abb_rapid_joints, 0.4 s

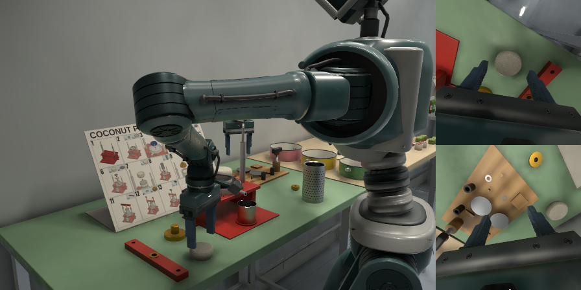R joints 80 61 -93 83 -93 78 -108, 493 -400 113, 0 0 -100, 77 64 0, 70. L joints 91 44 -122 119 -105 62 -107, 356 177 55, 0 -1 -100, 9 100 -1, 75. Torso joints 437. Base. Camera -38 929 485, 41 -88 -24, -91 -42 0
T_ROB_R: MoveAbsJ [80.2,61.3,-92.6,82.6,-93.0,78.3,-108.1], vmax, fine, tool0;
T_ROB_R: g_MoveTo 70.1;
T_ROB_L: MoveAbsJ [91.2,44.1,-122.2,119.0,-105.4,62.2,-106.8], vmax, fine, tool0;
T_ROB_L: g_MoveTo 74.5;
Set_torso [437.0];
Set_base [0.0,0.0,0.0];

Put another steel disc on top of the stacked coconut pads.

T_ROB_R: MoveAbsJ [73.4,60.2,-92.6,67.4,-91.0,71.1,-122.1], vmax, fine, tool0;
Set_base [-0.1,0.1,0.0];
